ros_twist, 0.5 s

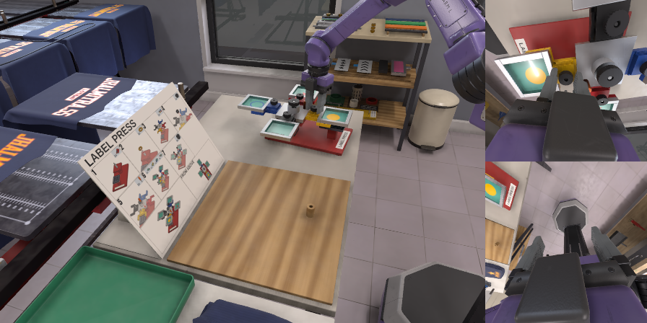R 359 11 389, 0 0 -100, 0 -100 0, 94. L 524 368 116, 0 0 -100, 90 44 0, 34. Base. Camera -416 963 693, 76 -27 -59, -35 -93 -4

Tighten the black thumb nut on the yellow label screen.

right_twist: {linear: {x: 0.000, y: 0.000, z: 0.000}, angular: {x: 0.00, y: 0.00, z: 0.00}}
right_gripper: {position: 0.094}
left_twist: {linear: {x: 0.001, y: -0.001, z: -0.001}, angular: {x: 0.00, y: 0.00, z: -1.90}}
left_gripper: {position: 0.000}
cmd_vel: {linear: {x: 0.000, y: 0.000}, angular: {z: 0.000}}
